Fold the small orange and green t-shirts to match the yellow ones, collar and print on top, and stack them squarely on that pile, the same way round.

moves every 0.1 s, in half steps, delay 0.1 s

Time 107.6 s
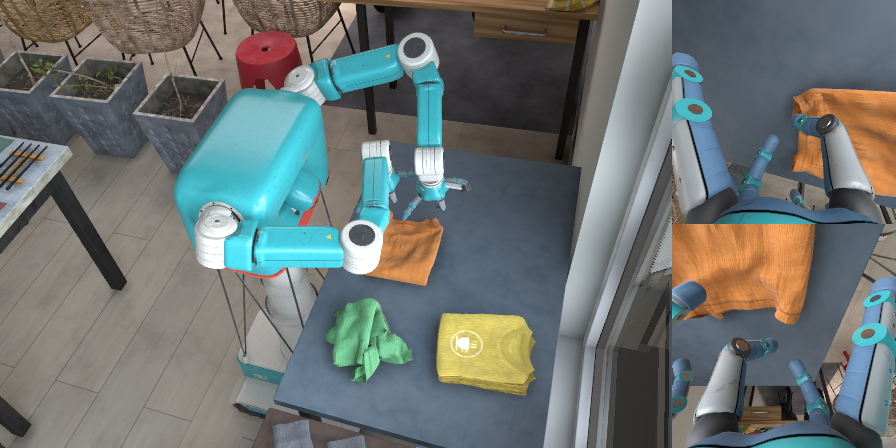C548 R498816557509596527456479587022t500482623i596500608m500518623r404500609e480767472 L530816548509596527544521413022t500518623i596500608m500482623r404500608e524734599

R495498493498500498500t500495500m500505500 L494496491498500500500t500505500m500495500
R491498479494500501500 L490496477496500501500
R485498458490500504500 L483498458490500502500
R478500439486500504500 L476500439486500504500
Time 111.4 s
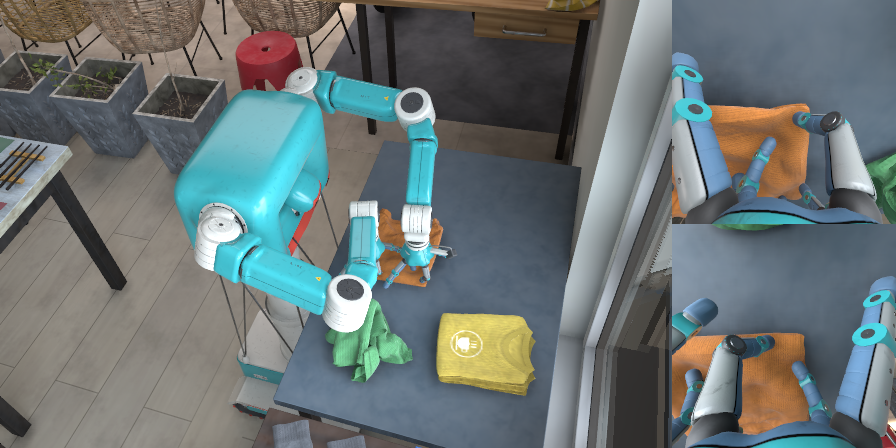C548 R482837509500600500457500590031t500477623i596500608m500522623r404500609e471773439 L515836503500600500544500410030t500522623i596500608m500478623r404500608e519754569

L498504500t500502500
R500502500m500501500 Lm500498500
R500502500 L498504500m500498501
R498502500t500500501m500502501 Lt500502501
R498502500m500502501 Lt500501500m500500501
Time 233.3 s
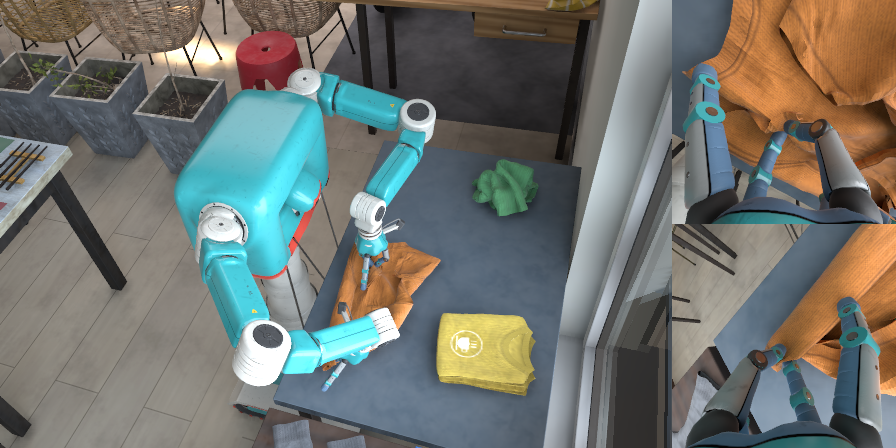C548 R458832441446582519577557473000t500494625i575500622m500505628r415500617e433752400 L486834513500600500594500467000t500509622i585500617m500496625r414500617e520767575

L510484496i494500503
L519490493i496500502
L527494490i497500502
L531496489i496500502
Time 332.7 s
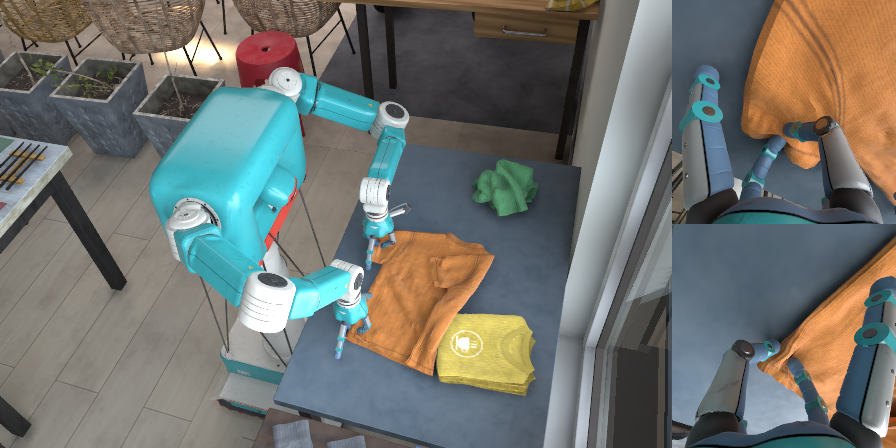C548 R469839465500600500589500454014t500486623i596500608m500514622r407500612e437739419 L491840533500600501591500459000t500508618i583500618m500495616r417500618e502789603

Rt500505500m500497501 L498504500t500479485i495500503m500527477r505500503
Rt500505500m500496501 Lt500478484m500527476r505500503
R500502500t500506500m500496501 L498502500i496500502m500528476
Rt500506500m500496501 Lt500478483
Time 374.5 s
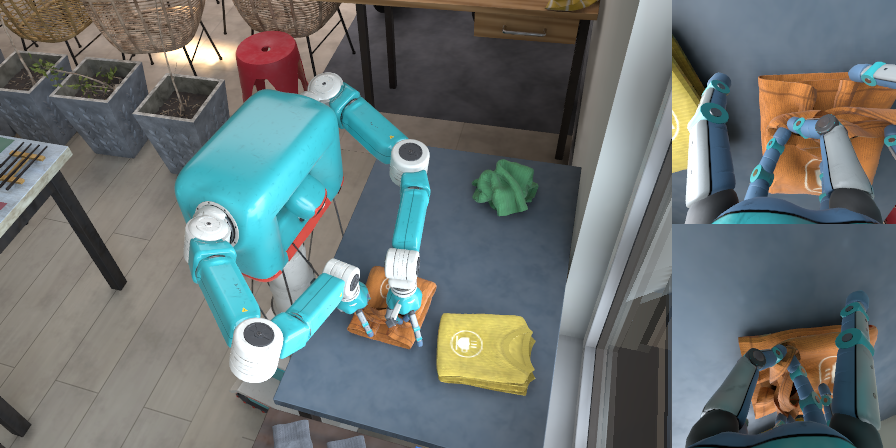C548 R472830474509596526592482535000t500495624i583500619m500508624r425500622e430755403 L504830464500600500407500463000t500514621i575500622m500502622r424500622e512767535

hold
hold
hold
hold
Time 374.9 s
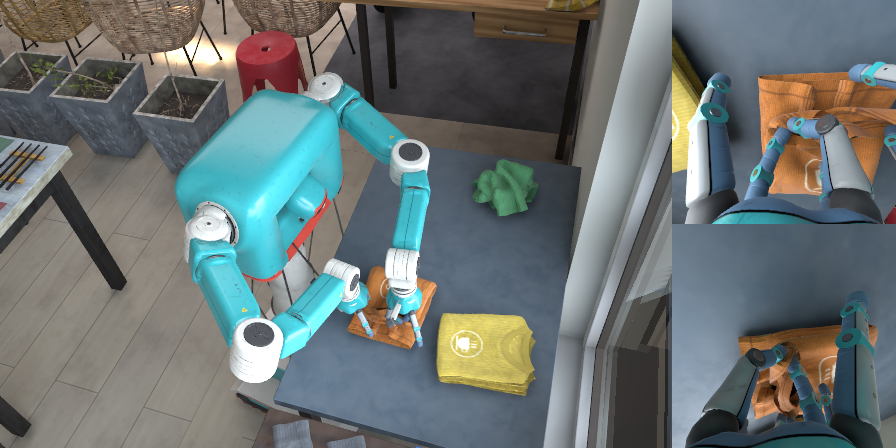C548 R472830474509596526592482535000t500495624i583500619m500508624r425500622e430755403 L504830464500600500407500463000t500514621i575500622m500502622r424500622e512767535

hold
hold
hold
hold
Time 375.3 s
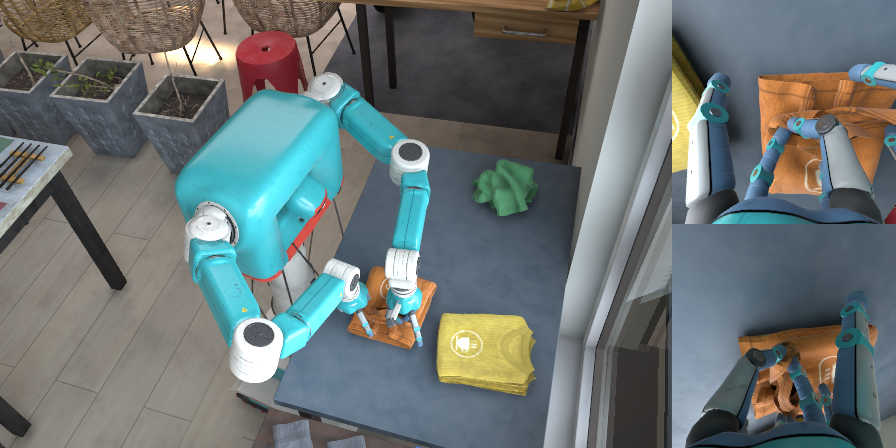C548 R472830474509596526592482535000t500495624i583500619m500508624r425500622e430755403 L504830464500600500407500463000t500514621i575500622m500502622r424500622e512767535

hold
hold
R499500496498500501500 L497500499498500501500
R497502492 L496502495496500501500
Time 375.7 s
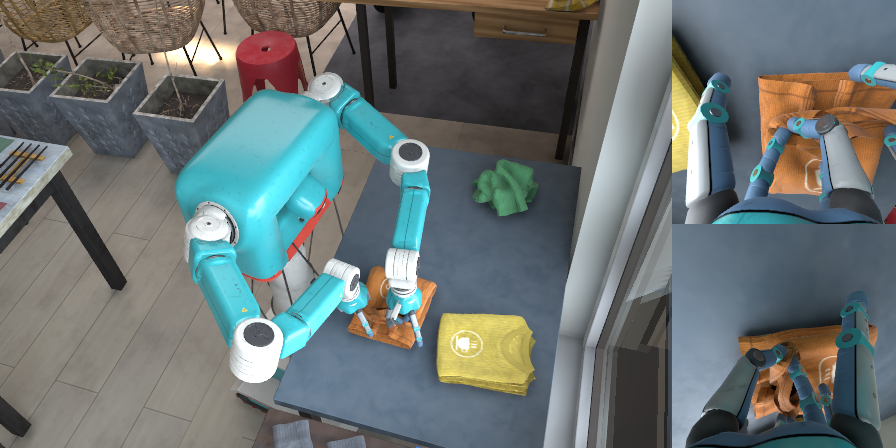C548 R472830473509596526592482535000t500495624i583500619m500508624r425500622e430755403 L504830464500600500407500463000t500514621i575500622m500502622r424500622e512767535

R495502491496500501500 L495502491494500502500
R494502489 L493502492494500502500
R495502491496500499500 L495504491494500502500
R496504493 L496504493
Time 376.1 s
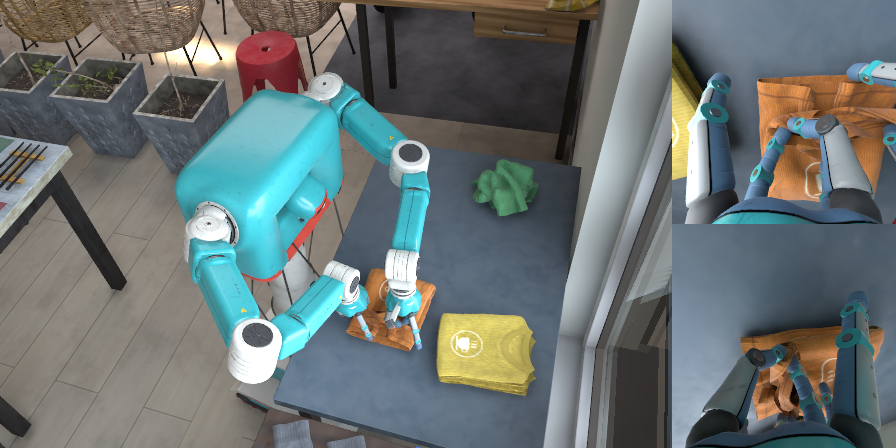C548 R472831471508597524592484535000t500495624i583500619m500508624r425500622e429755403 L503831463499600496407498463000t500514621i575500622m500502622r424500622e512768536

L497500497498500501500
R497498499
hold
hold
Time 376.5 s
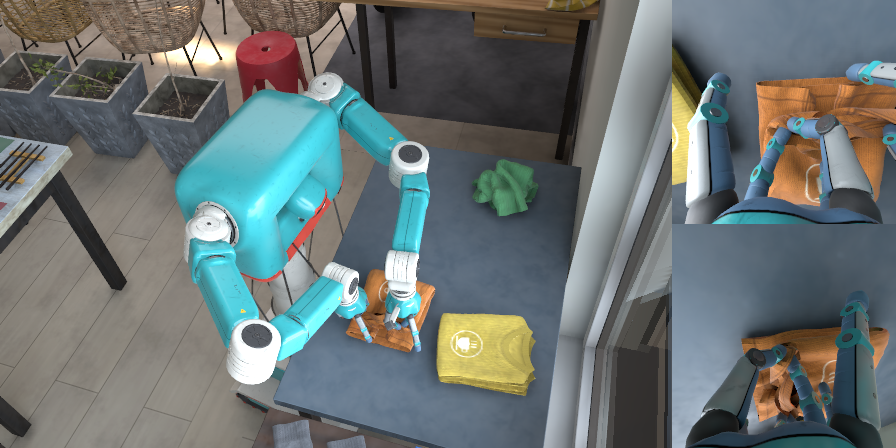C548 R471831470508597523592484535000t500495624i583500619m500508624r425500622e428755403 L503831462498600495407497463000t500514621i575500622m500502622r424500622e511769535

R498498501498500501500t500531472i502500498m500458456 Lm500536460
R498498501494500502500t500522481i504500497m500466470r494500497 Lt500480487i506500497m500526474r495500497
R499496503492500503500t500502494i506500496m500490491r488500494 L501498502t500494497i514500492m500501494r487500493
R499496504492500503500t500487499i511500492m500510498r482500489 L501498502498500501500t500505502i515500491m500480501r483500490
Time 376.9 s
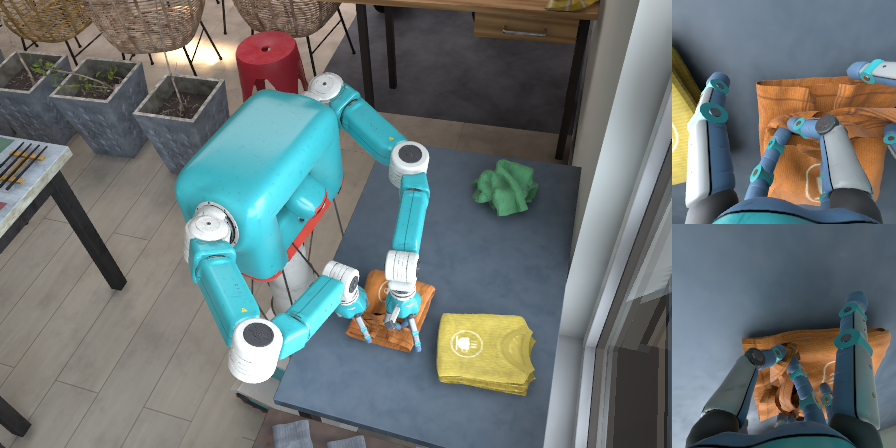C548 R471831470508598520592485536000t500494624i583500619m500507624r422500621e429755403 L503831462498600495407497463000t500514621i578500621m500501622r422500621e511769535

R499498504492500503500t500485500i511500492m500515500 Lt500508502i511500493m500477501r487500491
R499498503491500503500t500484501i506500495m500517501r491500493 L501496502t500510503i510500492m500477502r492500494
R499496503491500503500t500493501i503500497m500510502r494500495 L499496504t500504502i507500494m500489502r494500495
R499496503491500503500t500499500i504500496m500503501 L499496504498502501500t500501500m500497501
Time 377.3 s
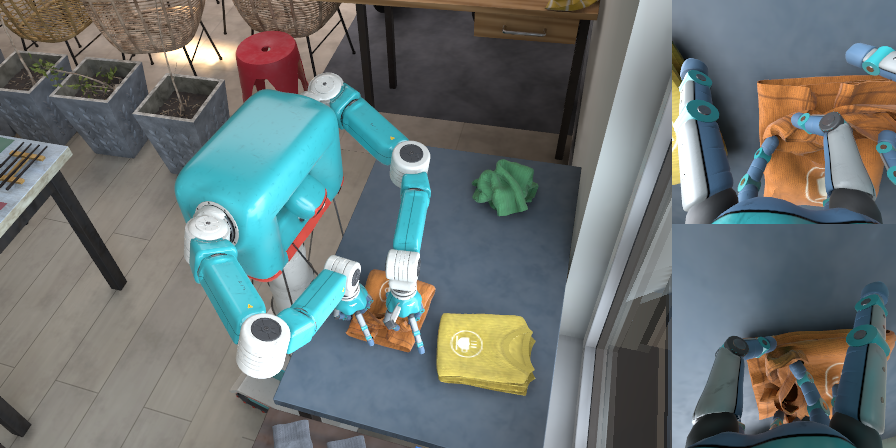C548 R471831471505599514593490537028t500478623i592500612m500520622r406500611e433754405 L503831462498600494407496463028t500521623i593500612m500480622r406500611e512769536

R497498503493500504500r498500498 Lt500498499
R499498503495500504500t500502500m500499500 L500498500t500494497i499500501m500508497r501500500
R497498497494500502500 L496498495498500501500t500491497i496500504m500512495r504500503
R494500489494500502500 L492500488494500502500i495500504r505500504
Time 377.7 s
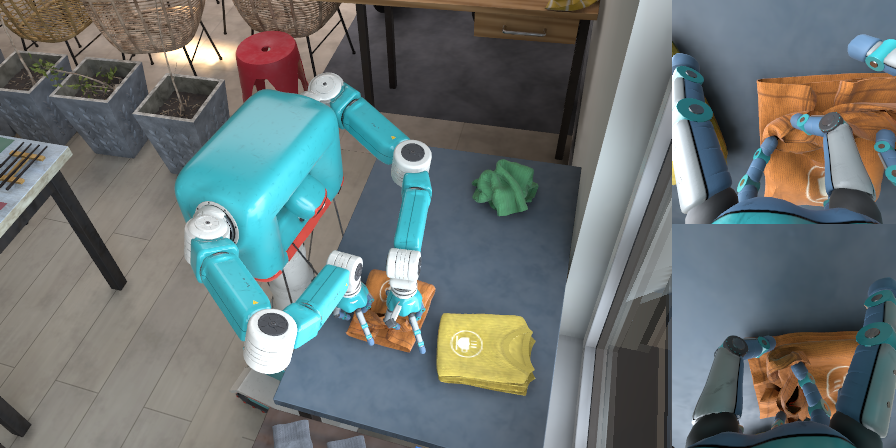C548 R471831471503600509593494537029t500479623i596500609m500521623r404500609e436753407 L504831462498600493407495464022t500518622i595500609m500482622r405500610e513769537

R491500480491500503500 L489500480491500503500t500497499i495500504m500504498r505500504
R489500474487500505500 L487500475489500504500t500500501i495500504m500499501r505500504
R487500473483500506500e505484502 L487500473487500506500t500502501i495500504m500497502r505500504
R487500473481500506500 L487500473486500507500t500502502i495500503m500496503r506500504
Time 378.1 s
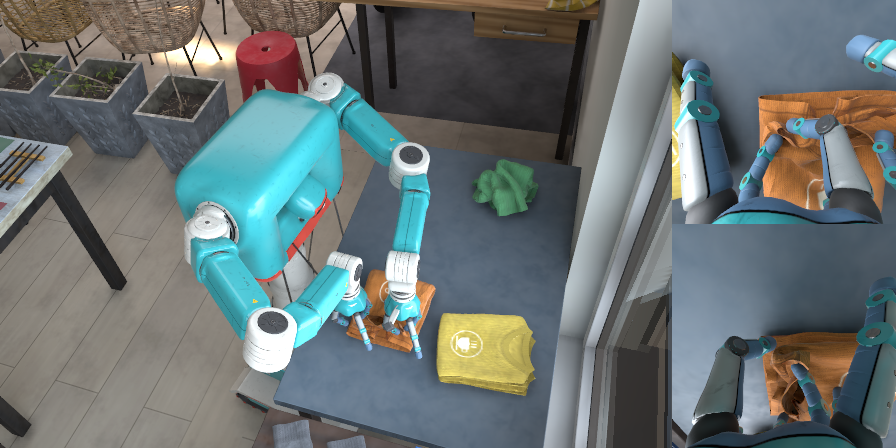C548 R469832466500600501593500537028t500480623i596500608m500521623r404500608e436752407 L501832457495599486407490464012t500513621i590500614m500488619r411500614e512770536

R490498476480498505500 L488498477483500506500i499500500r503500502
R491498480483500506500 L491496480483500506500t500501501m500497502r500500499
R490488482487500505500 L495486485489498504500i503500498r497500498
R491478486 L496478489494500502500i504500498r495500497
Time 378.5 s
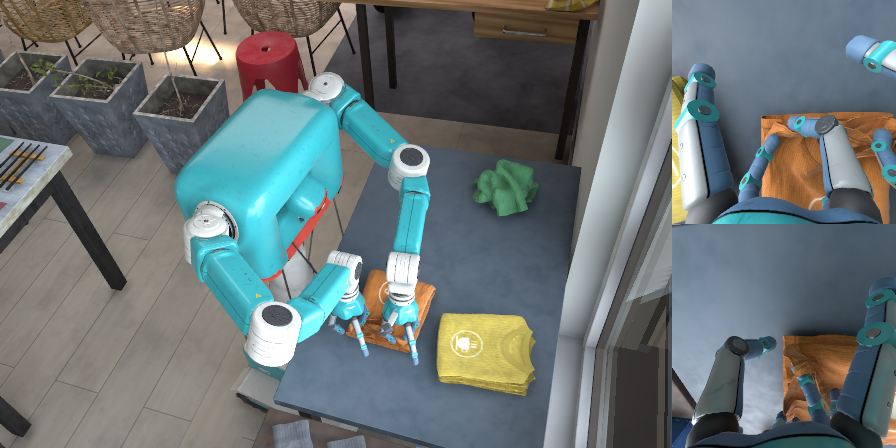C548 R467832461495599488593509537028t500480623i596500608m500521623r404500608e439750409 L500832452490596475408482466017t500515622i587500615m500485622r414500616e511772536

R492470490500500500500 L497470492i504500497r495500497
R497470497504500499500 L499470496502500499500t500506501i507500494m500495501r493500494
R501472504506500498500 L501472504509500495500i504500496
R502476512509500497500 L504478511513500494500i503500498
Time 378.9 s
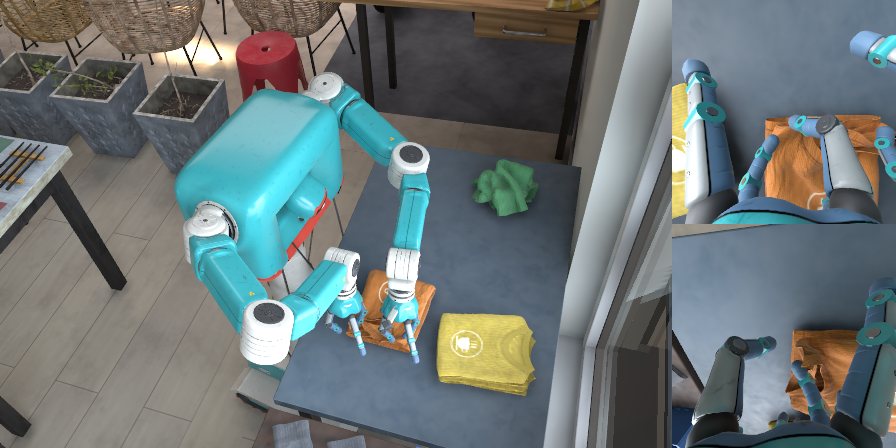C548 R466826459496599489593508537028t500480623i596500608m500521623r404500608e436746407 L499827451491596475408482465023t500518623i591500613m500482623r407500611e511770536

R505480521509500497500 L507480521515500495500
R508482529509500497500 L512482528515500495500i503500497
R511486532509500497500 L512484530513500495500i504500497
R511490532508500497500 L510490530511500496500
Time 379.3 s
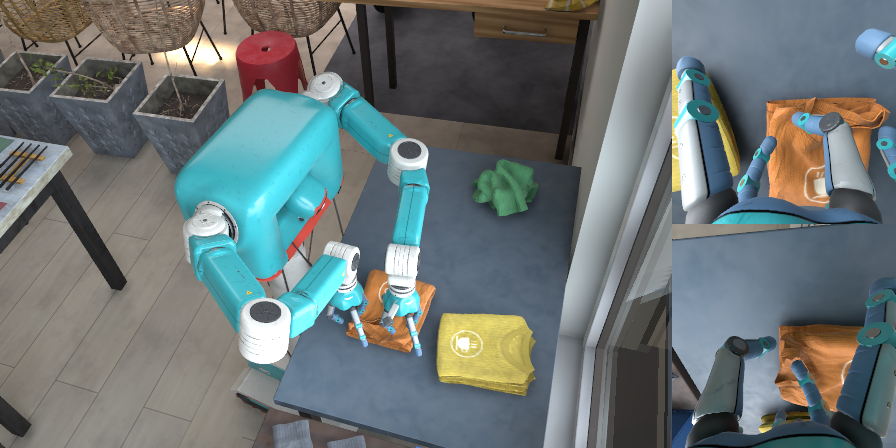C548 R468823464498600496593503537028t500480623i596500608m500521623r404500608e435744407 L502823455494599485407490464028t500521623i593500611m500479623r404500609e511766534

R507492527506500498500 L508494525509500497500
R505494521504500499500 L506494519508500497500
R502496512 L501496510
R501498504502500499500 L499496504
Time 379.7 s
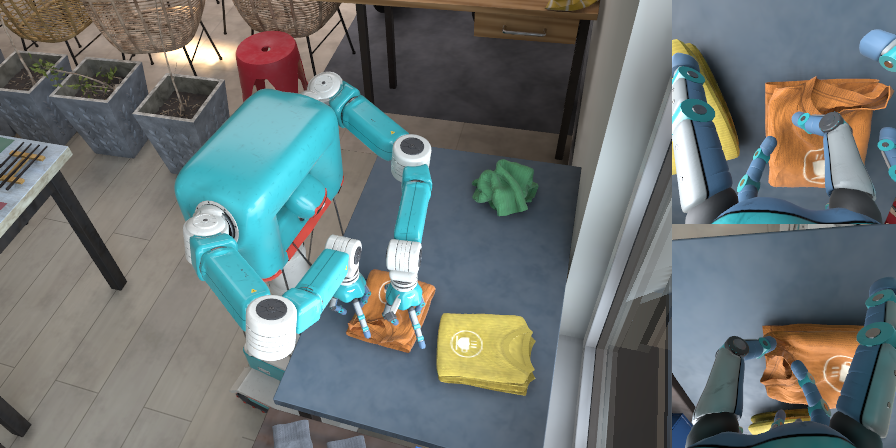C548 R470822469499600499593501537028t500480623i596500608m500521623r404500608e438745409 L503822460496600492407494464028t500521623i596500609m500479623r404500608e513764536

hold
hold
hold
R497500499501500497500t500494500m500506500 L501500497498500501500t500506500m500494500
R496502495502500495500 L502504495497500503500
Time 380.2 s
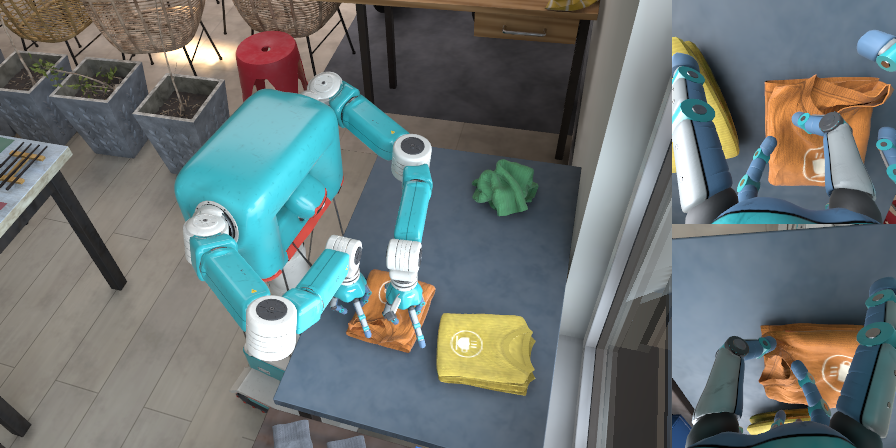C548 R470822469499600500593501537028t500480623i596500608m500521623r404500608e438745409 L503822460496600492407494464028t500521623i596500609m500479623r404500608e513764536

R494508489503500490500m500505500 L505508490498500507500
R493512486504500488500 L506512487497500510500
R493514486506500487500 L506516487495500510500
R494514489506500487500 L507516489495500510500
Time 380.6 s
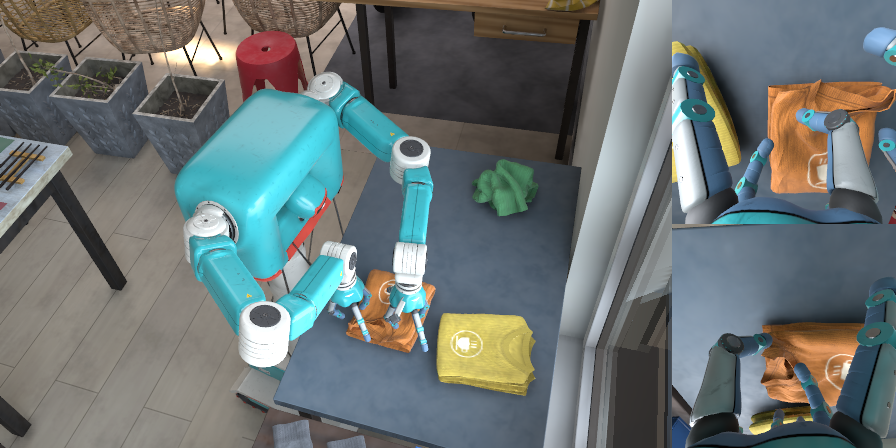C548 R469824467506600503593494537039t500474623i596500608m500526623r404500608e434747406 L505824458492599490407489464040t500527623i596500609m500474623r404500608e512766535

R496516495503500490500 L504516494496500508500
R497516499502500495500e494508496 L499516498
R498518501 L498518501499500503500
R500518500 L498518501
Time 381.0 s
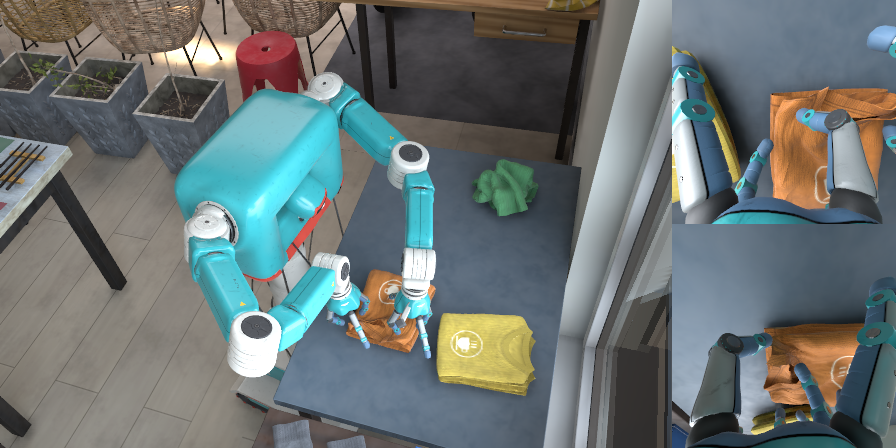C548 R469828466512599506592487537040t500474623i596500608m500527623r404500608e430749404 L506828457486598487408483464040t500527623i596500609m500473623r404500608e511769535

R498520501 L498520501
R498520501499500498500 L500520500
R498522501 L501520502
R498520501 L499518503
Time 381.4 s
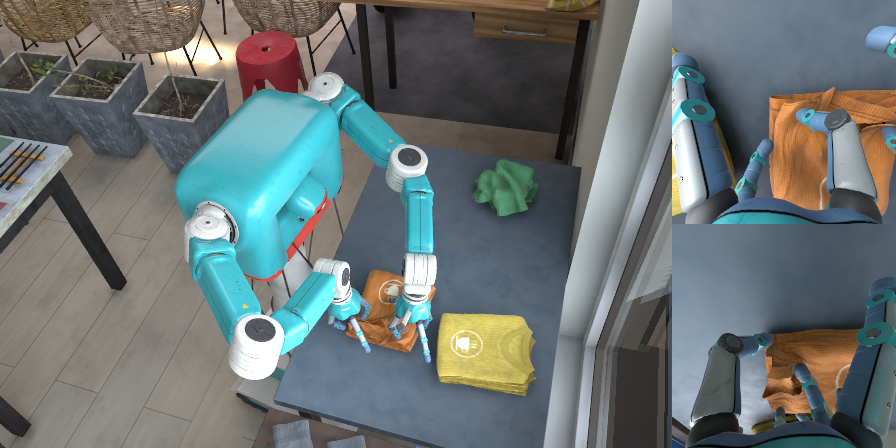C548 R469832465513599506592486537040t500474623i596500608m500527623r404500608e430753404 L506833457485598487408482464040t500527623i596500609m500473623r404500608e510771535

R500516500 L498512501
R500510500 L498508501
R499504503
hold
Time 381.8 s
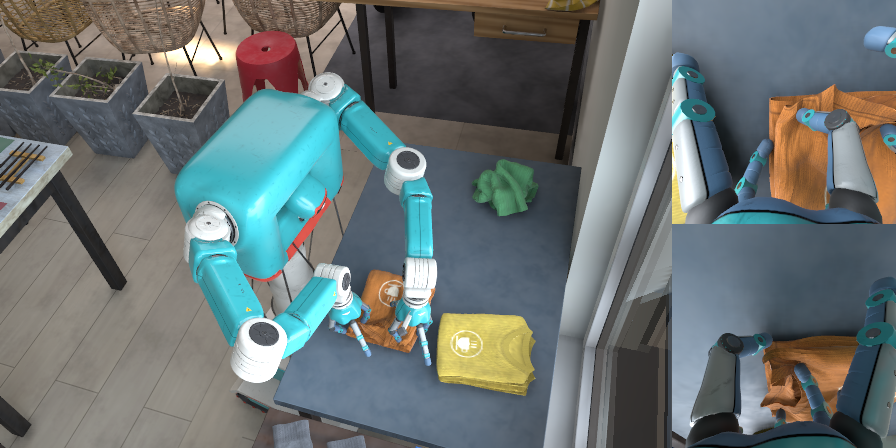C548 R469837465513599506592486537040t500474623i596500608m500527623r404500608e431756404 L506837457486598487408482464040t500527623i596500609m500473623r404500608e509773535

hold
hold
hold
hold
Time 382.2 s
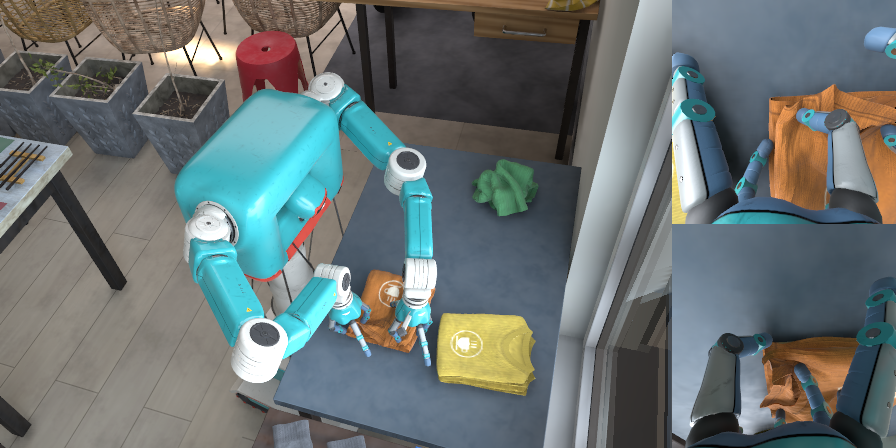C548 R469837466513599506592486537039t500474623i596500608m500527623r404500608e431756404 L506837457486598487408482464040t500527623i596500609m500473623r404500608e509773535

hold
hold
L500498500
R500500500 L500500500
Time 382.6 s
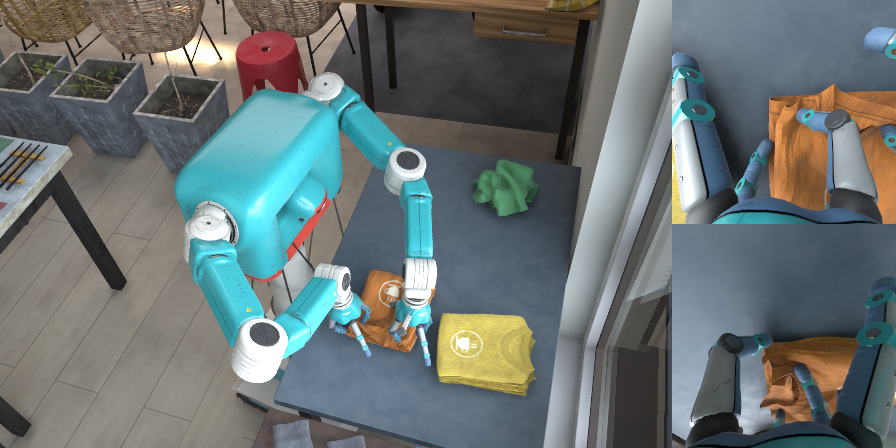C548 R469837466513599506592486537039t500474623i596500608m500527623r404500608e431756404 L506837457486598487408482464040t500527623i596500609m500473623r404500608e509773535

R500502500 L497502499
R498504501 L497506499
R499504503m500501501 L498506501
R501504502 L498506501
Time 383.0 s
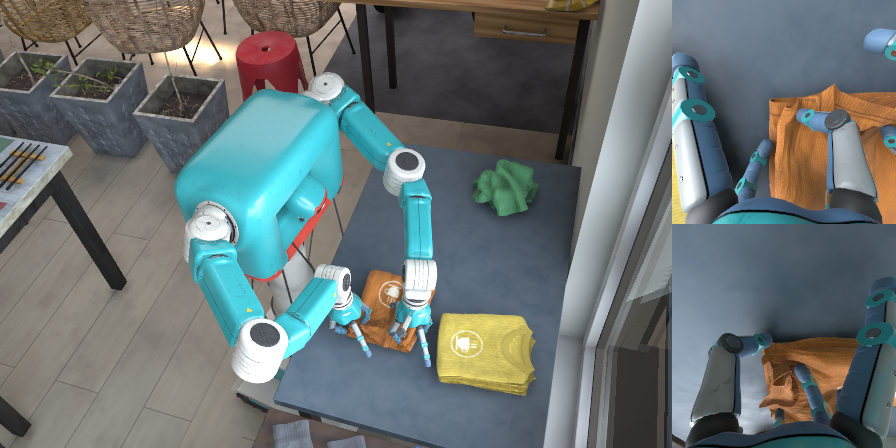C548 R469837465513599506592486537039t500474623i596500608m500526623r404500608e431756404 L506838456486598487408482464040t500527623i596500609m500474623r404500608e508774534

R500504500 L498506501
Lm500498501
hold
R500504500m500502501
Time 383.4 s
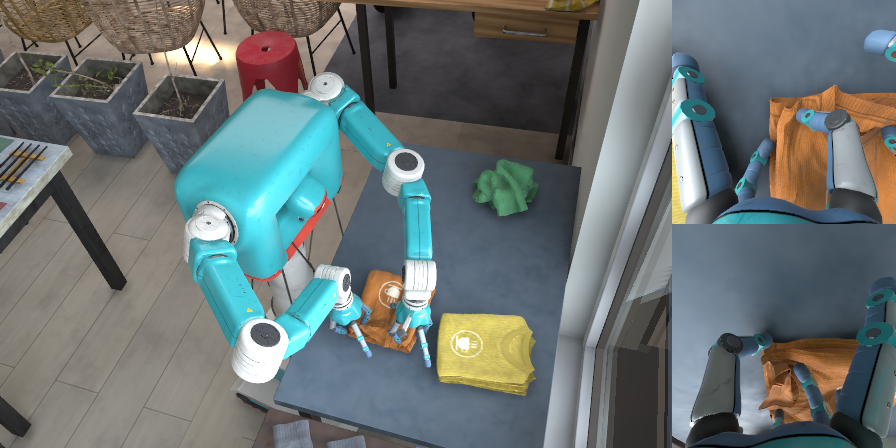C548 R469838466513599506592486537038t500474623i596500608m500526623r404500608e431757404 L506838457486598487408482464038t500527623i596500609m500475622r404500608e508774534

Rt500499501m500503501 L496506501m500497502
Lm500496502
L498506501
Lm500495502
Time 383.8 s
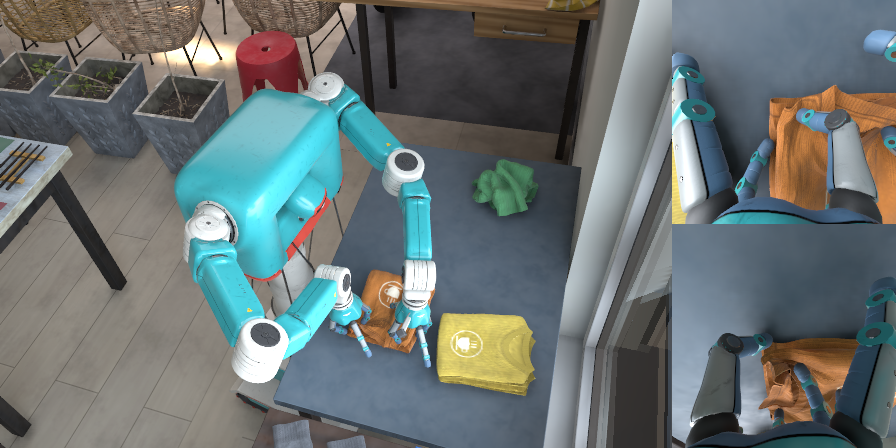C548 R469838466513599506592486537038t500474623i596500608m500526623r404500608e431757404 L505838457486598487408482464038t500527623i596500609m500475622r404500608e508774534

Rm500503501
Rt500502500m500500501 Lt500497500m500498502
Rt500505500m500496500 Lt500495500m500502502
L496506499t500495500m500503501
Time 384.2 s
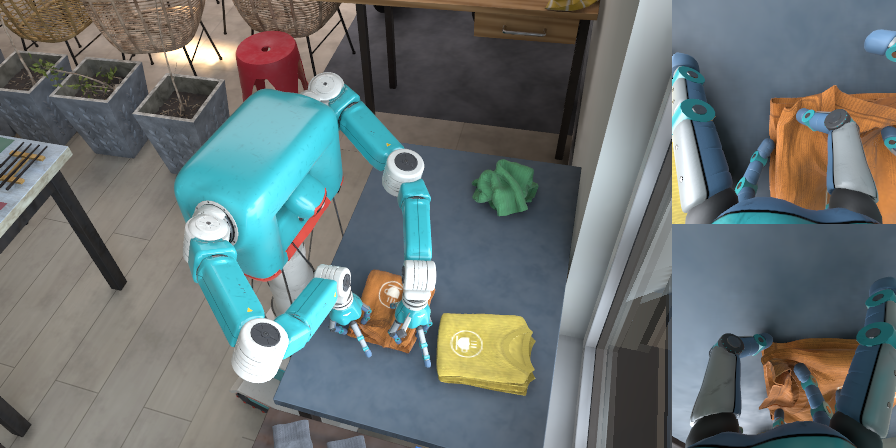C548 R469838466513599506592486537038t500474623i596500608m500526623r404500608e431757404 L505838457486598487408482464037t500526623i596500609m500476622r404500608e508774534

R501504502t500505500m500496500 Lt500495500m500503501
Rt500505500m500496500 L496504499t500495500m500503501
R500504500 Lt500494500m500502501
R500504500t500505500m500496501 L496504501t500494499m500503501
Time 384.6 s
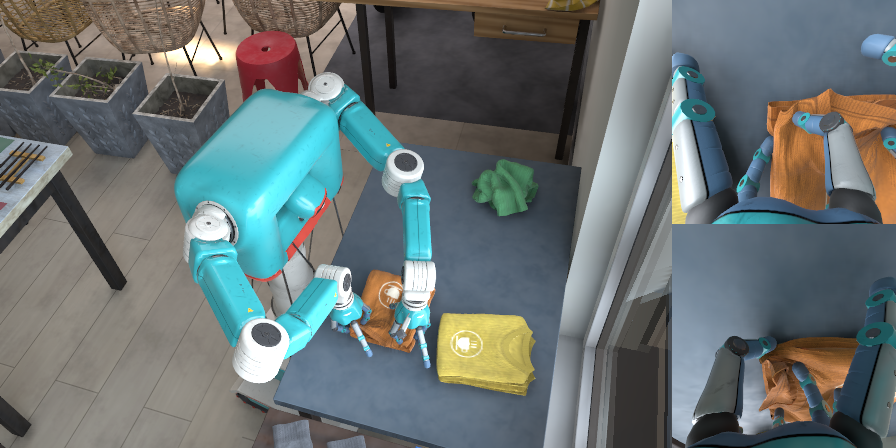C548 R470838466514599506592485537029t500480623i596500608m500523623r404500608e431757404 L505838456486598487408482464027t500521624i596500609m500481622r404500608e508774534

R500504500t500505500 Lt500494499m500503501
R500504500t500505500m500501501 L498506501t500494500m500503501
R500504500t500505500m500502500 Lt500494500m500504501
Rt500506499 L498506501t500500499m500504500
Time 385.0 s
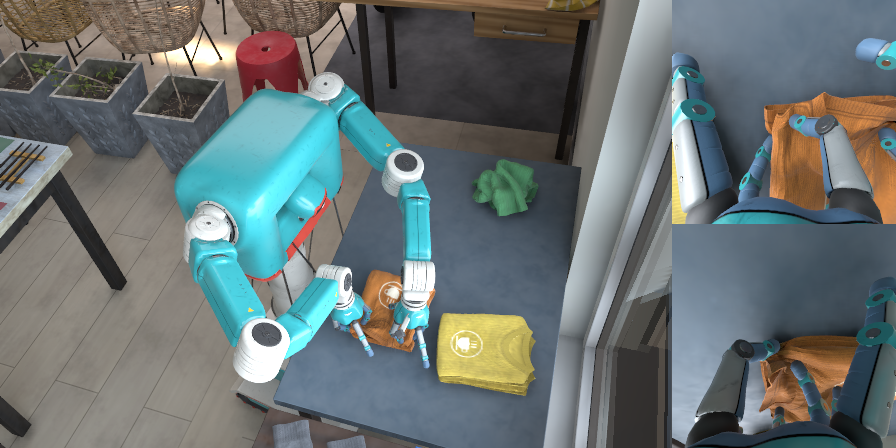C548 R470838466514599506592485537022t500485624i596500608m500520623r404500608e432757404 L505838456485598487408482464018t500517624i596500609m500485623r404500608e507774534

R500504500t500506500 L500506500m500505500
R500504500t500506499 Lt500501499m500505500
R498504501t500506499m500503501 Lm500505500
Rt500506499 Lm500505500
